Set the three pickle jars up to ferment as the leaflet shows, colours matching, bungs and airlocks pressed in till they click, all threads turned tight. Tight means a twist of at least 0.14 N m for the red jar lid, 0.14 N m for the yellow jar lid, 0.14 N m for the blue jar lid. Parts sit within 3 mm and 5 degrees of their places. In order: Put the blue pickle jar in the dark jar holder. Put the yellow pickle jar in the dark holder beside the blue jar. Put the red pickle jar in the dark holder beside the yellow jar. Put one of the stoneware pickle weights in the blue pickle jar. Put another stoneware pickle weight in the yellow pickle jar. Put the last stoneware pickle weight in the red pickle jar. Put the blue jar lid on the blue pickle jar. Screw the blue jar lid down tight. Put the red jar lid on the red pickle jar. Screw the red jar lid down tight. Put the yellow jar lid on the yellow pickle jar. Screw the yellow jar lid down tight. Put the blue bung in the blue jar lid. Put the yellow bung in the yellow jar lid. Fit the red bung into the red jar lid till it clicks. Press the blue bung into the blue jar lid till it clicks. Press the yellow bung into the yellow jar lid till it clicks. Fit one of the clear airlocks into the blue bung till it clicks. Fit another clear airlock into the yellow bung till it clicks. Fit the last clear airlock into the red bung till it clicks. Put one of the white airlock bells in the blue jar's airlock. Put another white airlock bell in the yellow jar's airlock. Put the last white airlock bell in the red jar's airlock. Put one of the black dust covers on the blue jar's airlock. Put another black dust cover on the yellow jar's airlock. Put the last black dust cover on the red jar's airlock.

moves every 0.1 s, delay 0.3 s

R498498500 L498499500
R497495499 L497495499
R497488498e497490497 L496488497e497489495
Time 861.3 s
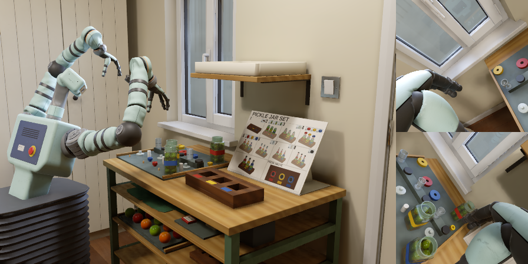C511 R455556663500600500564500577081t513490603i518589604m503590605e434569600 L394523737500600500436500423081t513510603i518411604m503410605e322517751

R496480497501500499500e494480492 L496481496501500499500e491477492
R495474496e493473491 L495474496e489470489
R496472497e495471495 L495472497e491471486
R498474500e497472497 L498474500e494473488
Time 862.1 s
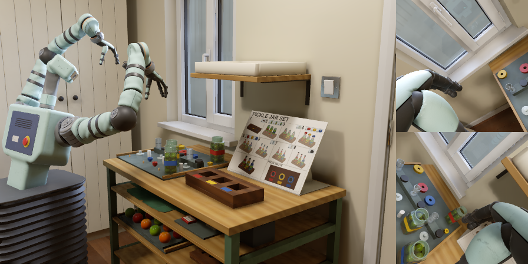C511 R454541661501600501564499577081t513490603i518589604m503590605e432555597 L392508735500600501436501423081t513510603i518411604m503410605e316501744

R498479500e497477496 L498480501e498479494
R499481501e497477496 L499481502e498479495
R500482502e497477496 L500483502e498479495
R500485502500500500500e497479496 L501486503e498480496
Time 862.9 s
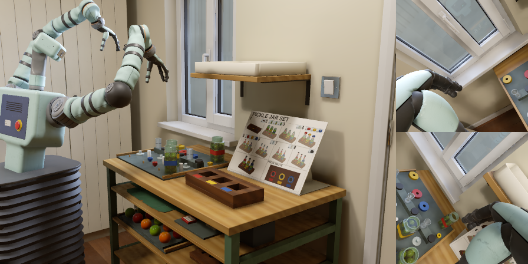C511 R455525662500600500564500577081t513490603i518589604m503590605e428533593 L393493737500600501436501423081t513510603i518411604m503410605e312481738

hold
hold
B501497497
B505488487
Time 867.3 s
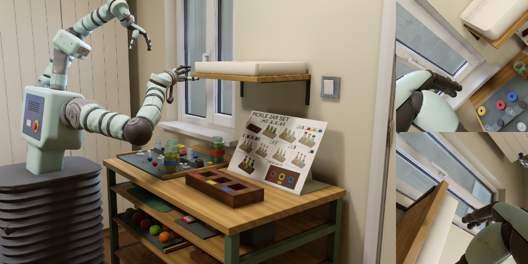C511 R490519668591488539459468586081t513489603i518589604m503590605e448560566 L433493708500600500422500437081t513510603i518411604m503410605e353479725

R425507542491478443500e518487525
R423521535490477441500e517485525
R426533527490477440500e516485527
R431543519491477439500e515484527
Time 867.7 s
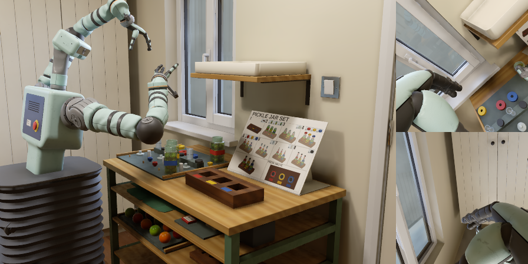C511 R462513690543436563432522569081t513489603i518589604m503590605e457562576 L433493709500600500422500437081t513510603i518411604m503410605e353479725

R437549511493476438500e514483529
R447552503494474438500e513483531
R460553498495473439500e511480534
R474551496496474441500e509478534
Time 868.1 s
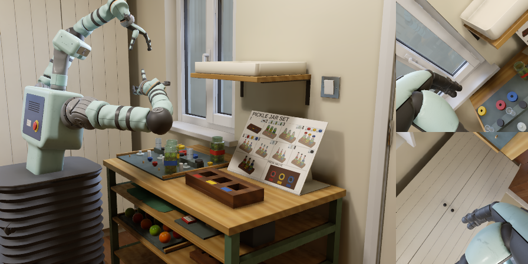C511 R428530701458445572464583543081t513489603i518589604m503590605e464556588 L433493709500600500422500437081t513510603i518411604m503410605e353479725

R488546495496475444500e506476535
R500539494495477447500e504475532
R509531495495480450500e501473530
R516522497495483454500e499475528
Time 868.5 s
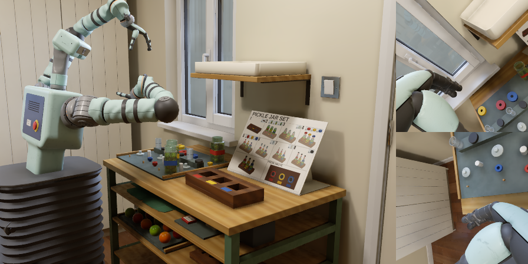C511 R411557699411513545532587537081t513489603i518589604m503590605e468548602 L433493709500600500422500437081t513510603i518411604m503410605e353479725

R520513498495485458500e497475524
R521506498495488462500e496477521
R520500499495491467500e495478518
R518497500495493471500e495480517
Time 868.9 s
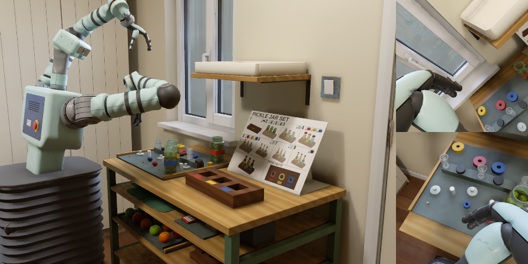C511 R418572696436575517572551548081t513489603i518589604m503590605e469537615 L433493709500600500422500437081t513510603i518411604m503410605e353479725

R516494500496495475500e495482513
R512492500498497480500e494484510
R509492500498498485500e495488508
R506494500498498489500e497494507
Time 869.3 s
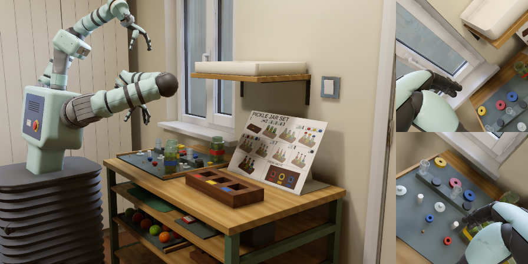C511 R428573695477597503581517556081t513489603i518589604m503590605e467527623 L433493709500600500422500437081t513510603i518411604m503410605e353479725

R503495500499499493500
R501497500
R499498500500500499500
hold
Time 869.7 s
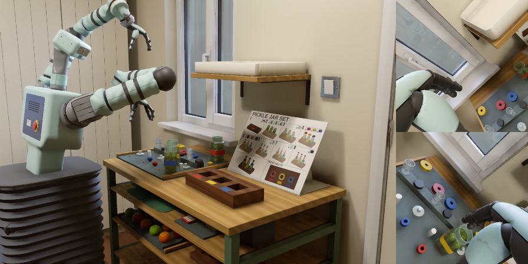C511 R433571695498600500581502559081t513489603i518589604m503590605e465522626 L433493709500600500422500437081t513510603i518411604m503410605e353479725

hold
hold
hold
R498498500
R498497500
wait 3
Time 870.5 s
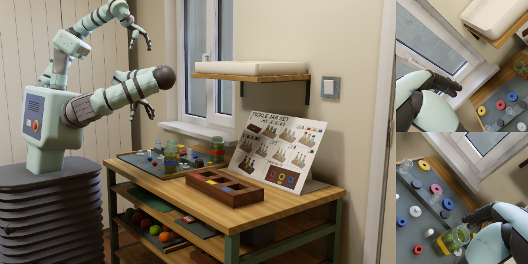C511 R434571695500600500581500559081t513489603i518589604m503590605e465521627 L433493709500600500422500437081t513510603i518411604m503410605e353479725

R503501496t500505501i500495501m500495500 L493502506500499500500
R509505492500501499500 L487505513500497500500
R516508489500505499500i500495501m500495500 L479509521500494500500
R523511485500509500500t500505501m500499500 L472513529500493500500
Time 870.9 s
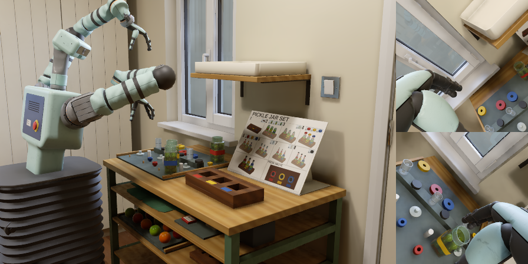C511 R434571695500600500581500559081t513490603i518589604m503590605e465520627 L433493709500600500423500437081t513510603i518411604m503410605e353479725

R530516480500516500500t500512501i500493501m500497500 L465517537500491500500
R535519476500522500500t500503500i500499500m500499500 L460520542500489501500e469510540
R538519474500524499500t500498499m500499500 L458521544500489501500e468514540
R538519475499524499500t500494499 L457521545500488501500e464515535
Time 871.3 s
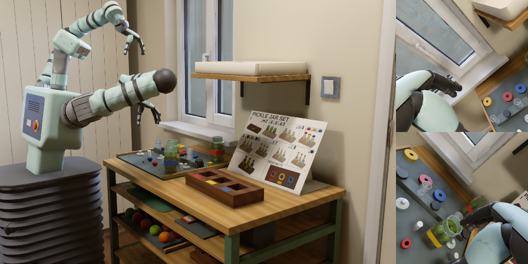C511 R443576689500600500587500550075t513496605i518583606m503584605e466523619 L423499720501600500429501430081t513510603i518411604m503410605e345479735

R532517478499518499500 L456522543500487501500e464519532
R526514481500511499500 L454522541500487501500e463521528
R518510487500506499500 L453522540500487501500e461523524
R510507493 L452521539500487501500e461526521
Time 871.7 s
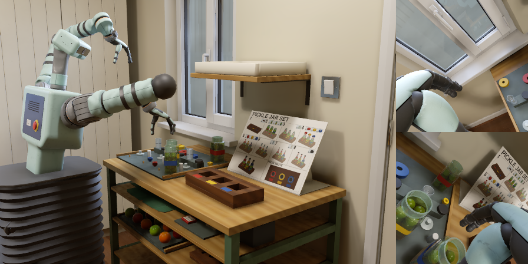C511 R460585678500600500599500517073t513497604i518582606m504583605e466528608 L405509740501600500442501418081t513510603i518411604m503410605e329484753

R504503497 L450522538500486502500e460526516
R500500499 L449522536500484502500e459526511
L448522534500484501500e461531509
L448522532500483501500e462535507
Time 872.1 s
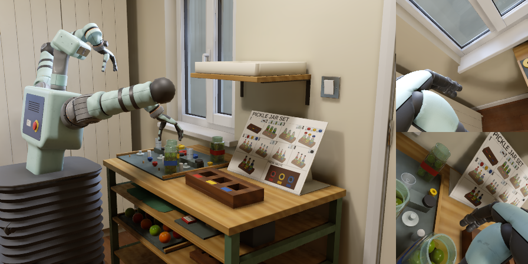C511 R467590673500600500600500510074t513496604i518582606m504583605e466531601 L384520758501600500459500409081t513510603i518411604m503410605e310495764

L447521530500482501500
L447521529500482502500
L451520525500483502500
L456518522500484501500
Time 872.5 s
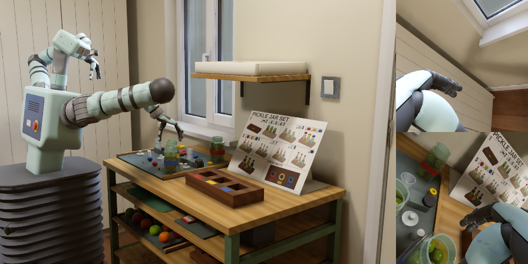C511 R467590673501600500600499510074t513496604i518582606m504583605e466531601 L361530773502600500484500401081t513510603i518411604m503410605e291510769

L458516520500485501500
L460514519500485502500
L467511515501488502500e478507481
L476508511501491501500e484503485
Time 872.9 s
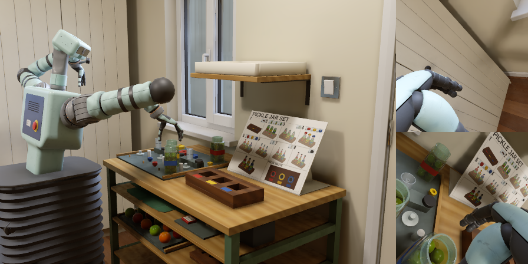C511 R467590673501600500600499510074t513496604i518582606m504583605e466531601 L341540784502600499509499400081t513510603i518411604m503410605e277527768

L485504507e492501491
L494501502500498500500
hold
hold
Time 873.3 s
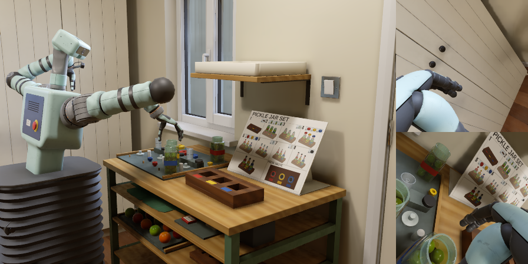C511 R467589673501600500600499510074t513496604i518582606m504583605e466531601 L328545791501600500525499403081t513510603i518411604m503410605e266532759

hold
L499498499
hold
R500498499 L499497498
L499496498
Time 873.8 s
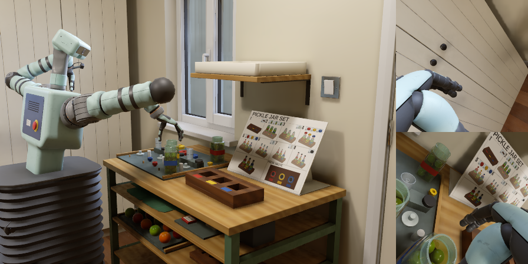C511 R467590673501600500600499510074t513496604i518582606m504583605e466531601 L327545791500600500525499403081t513510603i518411604m503410605e265532758

R500499498
hold
hold
R499507499500501500500
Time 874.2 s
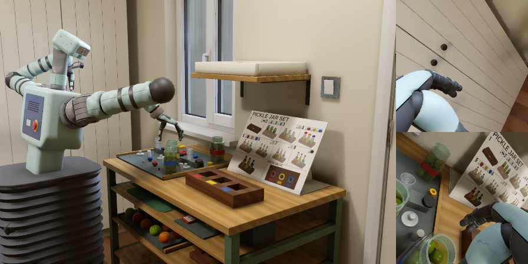C511 R467590673501600500600499510074t513496604i518582606m504583605e466531601 L327545791500600500525499403081t513510603i518411604m503410605e265532758

R500517499500503500500
R500526499
R500531499500502500500
R499526499
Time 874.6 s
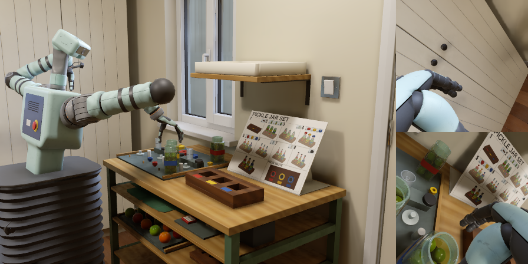C511 R467592673501600500600499508074t513496604i518582606m504583605e466532601 L327545791501600500525499403081t513510603i518411604m503410605e265531758

R499517499t500504500i500498500m500497500
R499508499501500500500t500510500i500493500m500492500
Rt500513500i500489500m500488500
Rt500513500i500490500m500488500
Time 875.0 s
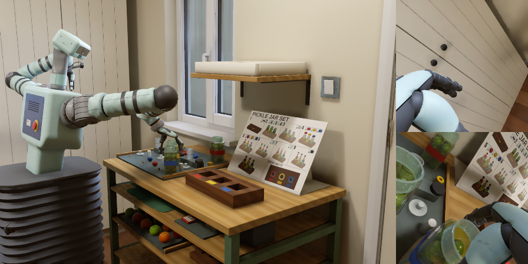C511 R467605673500600499600500506074t513496604i518582606m504583605e468538605 L327545791500600499525499403081t513510603i518411604m503410605e265531758

Rt500511500i500490500m500488500
Rt500506500i500499500m500499500
Rt501517499i500492500m500497499
Rt501528496i499486499m500493499
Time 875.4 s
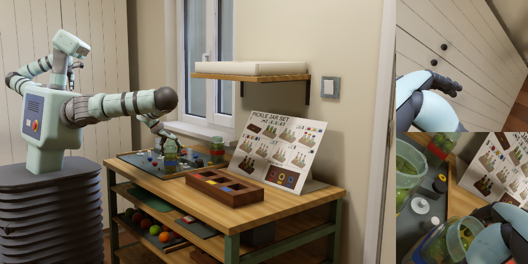C511 R467606673500600500600500506054t513506604i518573606m504573606e468539605 L327545791500600500525499403081t513510603i518411604m503410605e265531758

Rt502529495i499483499m500491499
Rt502529494i500482498m500489498
Ri500482498
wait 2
R500492499
R501484498
R504475494500501500500
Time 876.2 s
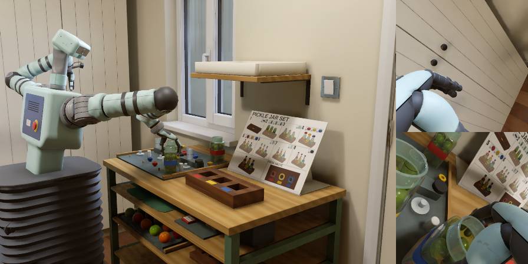C511 R467606673500600500600500506052t513508605i518572606m503573605e468539605 L327545791500600500525499403081t513510603i518411604m503410605e265531758

R510470487500503500500
R519472476500506500500
R528478466500509500500
R534485460500513500500
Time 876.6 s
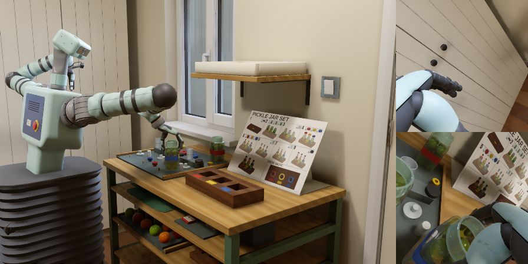C511 R469599671500600500600500504052t513508605i518573606m503573605e467536602 L327545791500600499525499403081t513510603i518411604m503410605e265532758

R536491458500517500500
R536494458500520499500
R536496457499522499500
R536496457499524499500
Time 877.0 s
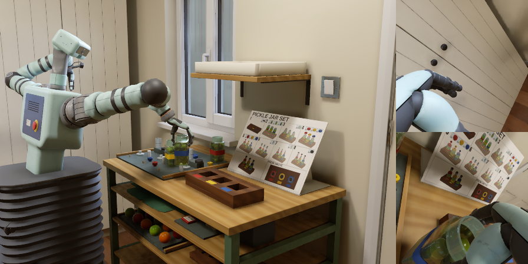C511 R482591656500600501599501488052t513508605i518573606m503573605e460531587 L327544791501600500525499403081t513510603i518411604m503410605e265532758

R536496457499524500500
R536497457500524500500
R536497458500523499500
R536497458499521499500
